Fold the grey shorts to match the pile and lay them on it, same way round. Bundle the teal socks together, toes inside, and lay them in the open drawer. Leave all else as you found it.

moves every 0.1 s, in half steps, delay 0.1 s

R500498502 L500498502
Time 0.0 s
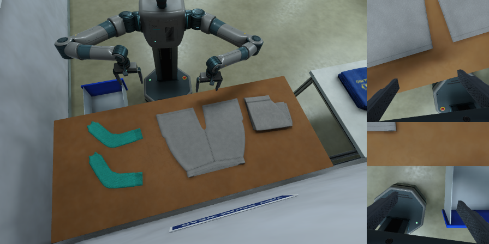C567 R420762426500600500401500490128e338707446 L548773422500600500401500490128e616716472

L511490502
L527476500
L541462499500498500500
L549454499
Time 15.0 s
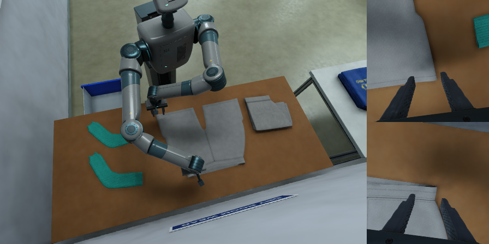C567 R520786283500600500403500476056e444708321 L465786379500600500403500476056e542683383

R499496506 L505500505
hold
hold
R501496504
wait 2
R497518503500500500494 L497520503500500500494e499528496
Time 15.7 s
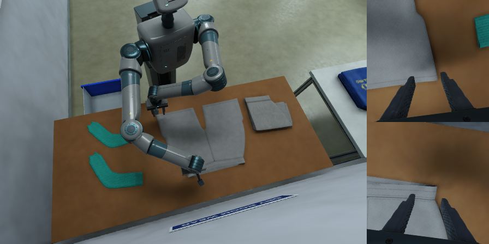C567 R520786283500600500403500476056e444708321 L466786380500600500403500476056e543683383

R490540502500500500488 L494542501500500500488e503560493
R486560501 L492558502e504584493
R486562501 L494562499e505590495
R490552502e503526503 L496552501e503574497
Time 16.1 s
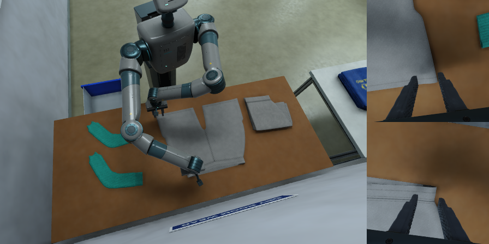C567 R518793283500600500403500476044e443712322 L465793379500600501403500476044e543694382

R495538503e507520503 L499540502e500554502
R499526502e509518504 L499528502e501538498
R501522504 L500524502e502530501
R501516504 L500516502
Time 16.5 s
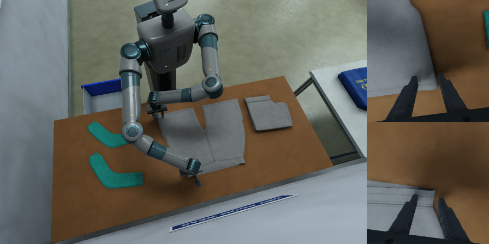C567 R518800283500600500403500476044e444715322 L464800379500600501403500476044e543702382

hold
hold
hold
hold
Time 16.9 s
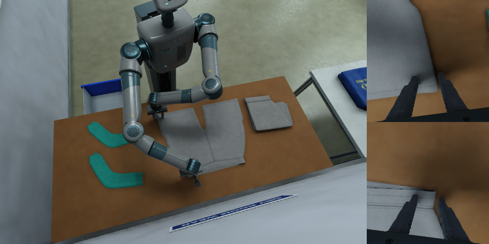C567 R518802283500600500403500476044e444715322 L464802379500600500403500476044e543703382

R499500502 L500502502e506512501
R500504502 L500506502e504522501
Le504522501
hold
hold
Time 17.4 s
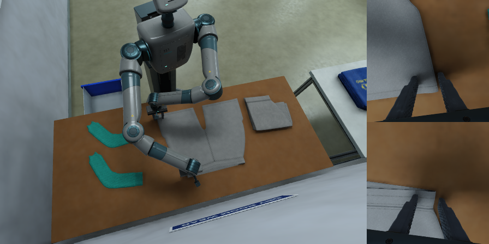C567 R518802283500600500403500476044e444716322 L464803379500600500403500476044e544706383

hold
R499500502 L500502502e502514501
R499504502 L500504502e505528503
hold
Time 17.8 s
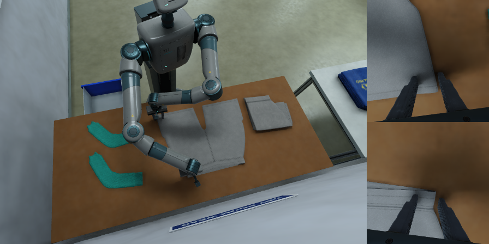C567 R518803283500600500403500476044e444716322 L464803379500600500403500476044e544707383

R501502504
hold
hold
R501500504500500500496 L503500503498500500496e509514502
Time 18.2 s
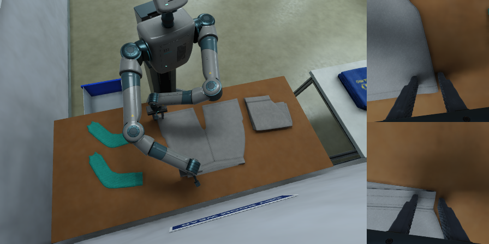C567 R518803283500600500403500476044e444716322 L464803379500600500403500476044e544709383

R503500503500500500492 L505500503498500500492e511524504
R505500503 Le515528505
R505500503500500500496 L505502505500500500496e513530505
R505500505 L507502504
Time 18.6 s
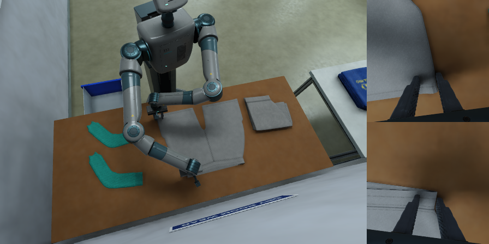C567 R518803283501600500403501476032e444716322 L465803379500600500403500476032e546712383

R505500505500500502496 L505502505500500500496
L507500504
R505500503500500500496 L505500505500500500496
R505500505 L507500504
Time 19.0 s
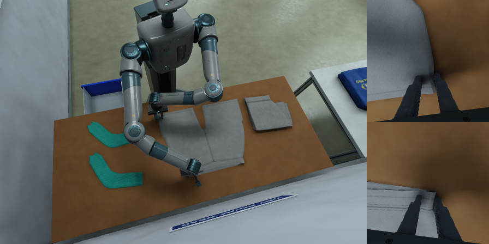C567 R519803284500600501403500476024e445716322 L466803380500600500403500476024e547714384

R505502505498500500495 L505502503500500500495
R505500505 L507502503
R507500504498500500496 L507502504500500500496
R507500504500500500500
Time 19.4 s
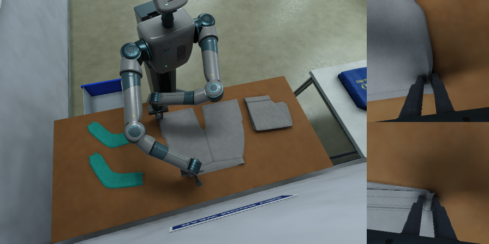C567 R519803284500600500403500476015e446716323 L466803380500600500403500476015e548713384

R507500504500500500496 L507500504500500500496
L507500504
R507500504500498500496 L507502504500500500496
R507500504 L507502504
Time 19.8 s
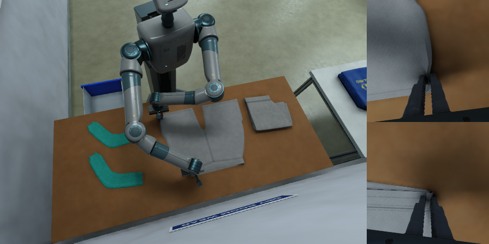C567 R520803284500600500403500476009e446716323 L467803380500600500403500476007e548713384

R507502504 L507502504
hold
R505502503500500500497
R503502503500500500506
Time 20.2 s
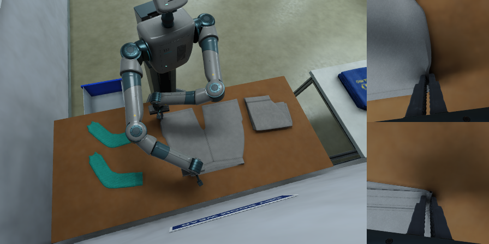C567 R521802284500600500403500476008e447716323 L468803380500600500403500476007e549713384

R503502503500500500490
L505502503
hold
hold
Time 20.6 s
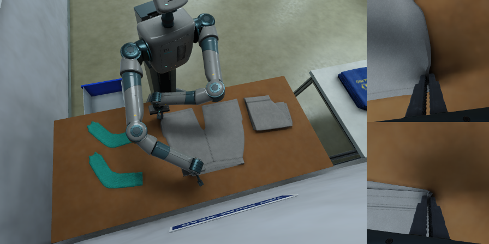C567 R521802284500600501403500476005e448716323 L468803380500600500403500476007e549713384

hold
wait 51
R502500501 L505486505500500502500
R503494503499500502500 L510472506499500504500
R505486503 L510456506499498506495
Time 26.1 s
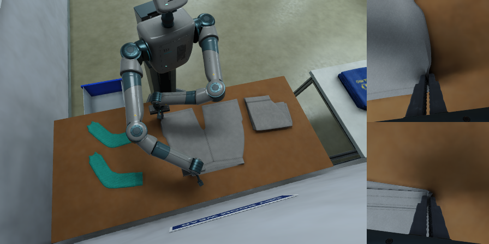C567 R522802284499600501403500476005e448716323 L469801380499600499403499476006e551712384

R505480503497500503500 L510450506499498506500
R505474505497500505500 L512442506497500507500
R503472505 L513438505498500509500
R505470505499500504500 L518432506498500509500
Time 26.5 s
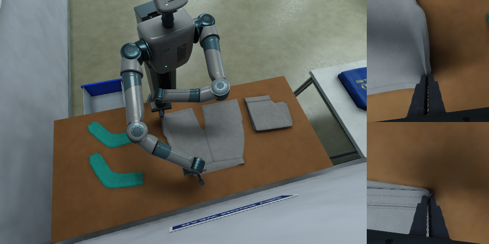C567 R522798285497600499403497476005e449714323 L471791381494600498403494476003e556708384

R507470504499500504500 L522428507498500511500
R510466506499500506500 L529422510498500511500
R510464506497500507500 L533418511499500513500e570454517
R512462506497500507500 L542416511497500513500e577456521
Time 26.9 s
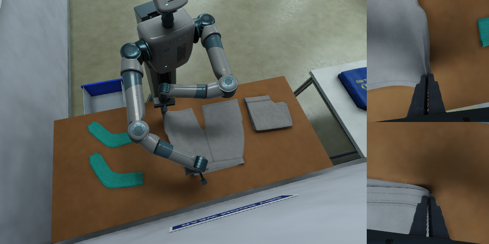C567 R524794285495600499403494476005e452711323 L475780381489599497404488476003e566701386

R512462506497500507500e522488505 L546416514497500513500e582458526
R514462507497500507500e532484505 L553418515497500513500
R516464507497500507500e534482505 L555422516497500513500
R516464507497500507500 L559426517499500513500
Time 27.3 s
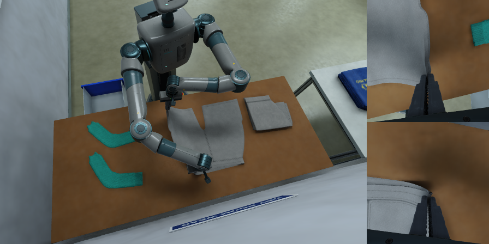C567 R526788286491600498403491476005e455708323 L483766383481598495405481476003e580694391

R516466509499500506500 L560434519499500513500
R518466508499500506500 L561438517498500511500
R516470509499500506500 L559446517498500511500
R514476507497500507500 L555454516498500511500
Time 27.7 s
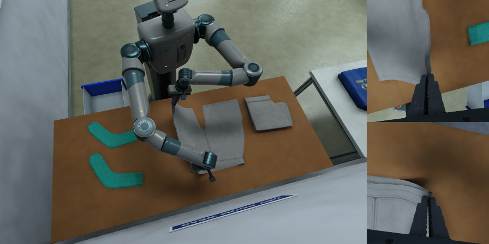C567 R529782287487599497404487476005e460704324 L495755386474596493407473477003e594690399

R516476507 L553462515498500511500
R514478507497500505500 L548468514498500509500
R513480505 L544472514497500507500
R512484506499500504500 L540476513499500506500
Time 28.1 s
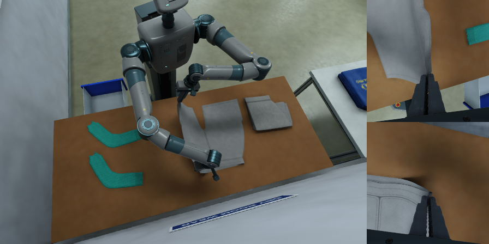C567 R531779287485599496404484476005e464702325 L502750388470595492408468477003e605690407

R510486506 L536480512499502506500
R505490505 L525486509
L513492505
R500496502
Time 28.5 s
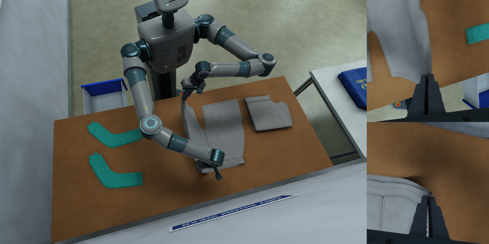C567 R533778288483598496404483476005e466702325 L507747389467594492409466478003e611690412

hold
hold
hold
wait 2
B501504500
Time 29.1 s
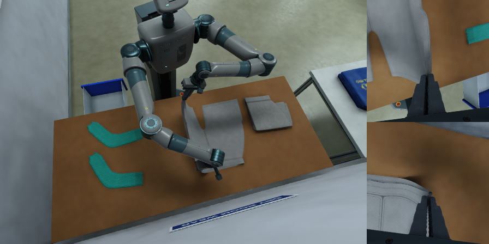C567 R533778288483599496404483476005e466702325 L507747389467594492409466478003e611690413

B504513500
B508525500
B512536500
R510498506499500502500 B515546500
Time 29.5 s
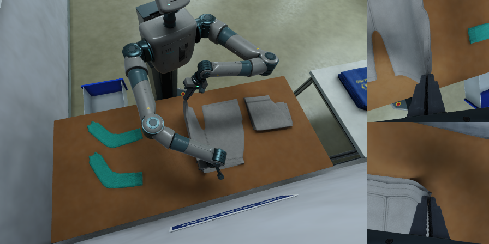C567 R542778290484599496404483476005e477702328 L516747391468594492408467478003e622690415

B517553501
B518557501
B518558500
B518557500
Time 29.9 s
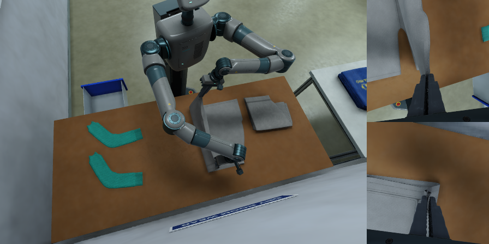C567 R565778295483598496405482476005e502702334 L539747397467594492409466477003e646690421

L497498503 B517553501
B514546501
B511537500
B508526500
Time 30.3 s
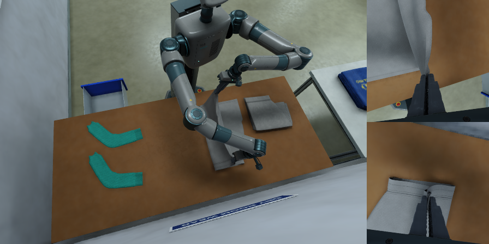C567 R589778301483598496405482476005e523702339 L563747402467594492409466477003e668690426

B505514500
hold
hold
hold
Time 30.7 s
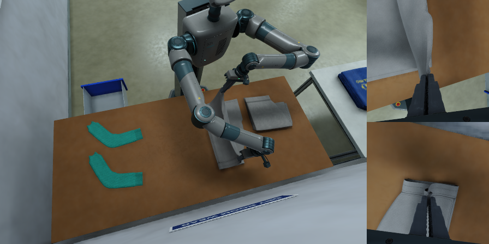C567 R593778302483598496405482476005e526702340 L567747403467594492409466477003e671690427

hold
hold
hold
hold
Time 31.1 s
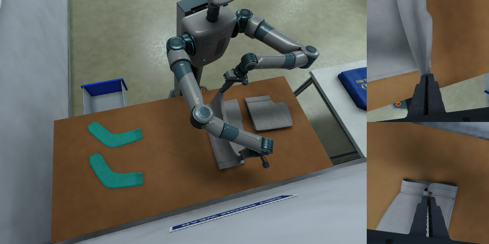C567 R593778302483598496405483476005e527702340 L567747403467594492409466477003e671690427

hold
hold
hold
hold
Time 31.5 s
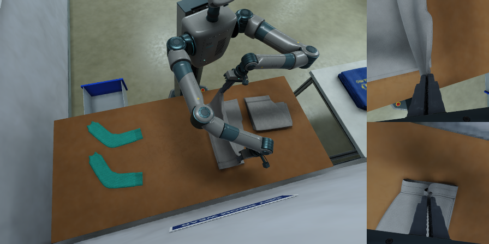C567 R593778302483598496405483476005e527702340 L567747403467594492409466477003e671690427

hold
L499498502
R494496501500500498500 L485492499500500498500
R488492501 L473486498501500498500
R484490500501500496500 L464480496501500496500
R480490501 L460478495501500496500
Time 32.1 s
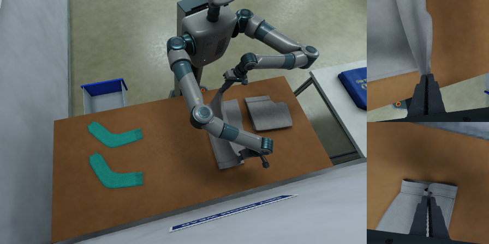C567 R592777302484599496404484476005e524701339 L564746403468595492408467477003e667688424

R479490499501502496500 L460478495501500494500
R482490500501500496500 L458480495
R484490500501500496500 L458484495501500496500
R484492500 L455490494
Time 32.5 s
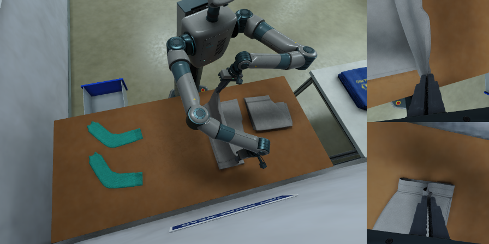C567 R589776301487599497404486476005e519701338 L557743401472596493407471477003e659683418

R484492500501500496500 L455494492501500496500
R483490498 L455496492
R483490498501500496500 L455496492
R485490499 L457498493500500498500
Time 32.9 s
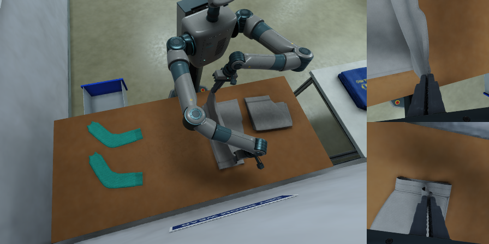C567 R586775301488599497404488476005e515700337 L550742400474596494407473477003e651681413

L470498497500500498500
hold
R503500503 L503504505
R507504504 L516512509499500504500
